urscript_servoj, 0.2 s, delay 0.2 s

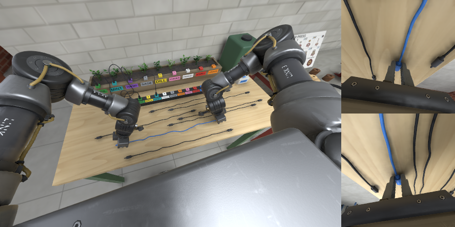R joints 95 37 -140 120 -71 -21 -94, 377 -421 17, -2 -42 -91, 100 -5 0, 15. L joints 94 -3 -133 109 -72 -3 -73, 405 175 17, 2 43 -90, -100 5 0, 15. Torso joints 748. Base. Camera 118 -22 632, 53 -17 -83, -31 -95 0
servoj([1.6589, 0.6404, -2.4497, 2.0941, -1.2450, -0.3736, -1.6431]) # right
rq_move(220) # right
servoj([1.6350, -0.0568, -2.3281, 1.9010, -1.2486, -0.0441, -1.2769]) # left
rq_move(220) # left
set_torso([0.748])
set_base([0.000, 0.000, 0.0000])

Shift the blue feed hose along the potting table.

rq_move(185) # right
rq_move(185) # left
set_base([0.000, 0.000, 0.0005])
